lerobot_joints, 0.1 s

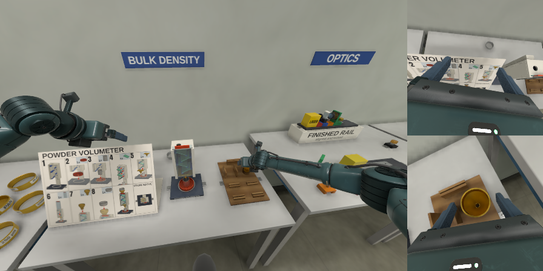R joints 73 36 -100 75 38 -45 -109, 654 -239 77, 66 -6 -75, -7 -100 1, 90. L joints 52 70 -34 121 60 -80 -141, 508 336 344, 70 0 -72, -2 -100 -1, 106. Torso joints 377. Base. Camera 119 0 606, 84 0 -54, 0 -100 0
{"right_j1.pos": 72.8, "right_j2.pos": 36.4, "right_j3.pos": -100.0, "right_j4.pos": 75.4, "right_j5.pos": 37.6, "right_j6.pos": -44.9, "right_j7.pos": -108.7, "right_grip.pos": 82, "left_j1.pos": 52.1, "left_j2.pos": 69.8, "left_j3.pos": -33.6, "left_j4.pos": 120.9, "left_j5.pos": 59.8, "left_j6.pos": -80.2, "left_j7.pos": -140.5, "left_grip.pos": 97, "t1.pos": 377.4, "forward.pos": 0.0, "left.pos": 0.0, "turn_left.pos": 0.0}

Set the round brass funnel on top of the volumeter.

{"right_j1.pos": 72.5, "right_j2.pos": 35.6, "right_j3.pos": -100.0, "right_j4.pos": 73.6, "right_j5.pos": 37.8, "right_j6.pos": -44.0, "right_j7.pos": -109.1, "right_grip.pos": 82, "left_j1.pos": 52.1, "left_j2.pos": 69.8, "left_j3.pos": -33.6, "left_j4.pos": 120.9, "left_j5.pos": 59.8, "left_j6.pos": -80.2, "left_j7.pos": -140.5, "left_grip.pos": 97, "t1.pos": 377.4, "forward.pos": 0.0, "left.pos": 0.2, "turn_left.pos": 0.0}
